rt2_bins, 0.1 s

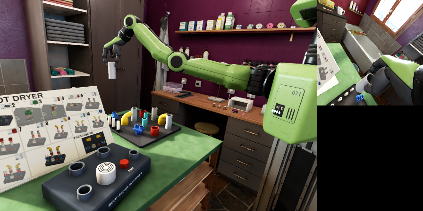R 619 -569 357, -1 0 -100, 83 -56 0, 26, tips 16 27 124, 23 68 125, 6 68 125, -10 43 56. Base. Camera 683 359 431, -32 -90 -30, -95 32 7

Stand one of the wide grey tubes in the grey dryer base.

0 137 144 127 128 129 134 225 128 128 128 128 128 128 128 128 128 128 128 128 128 128 128
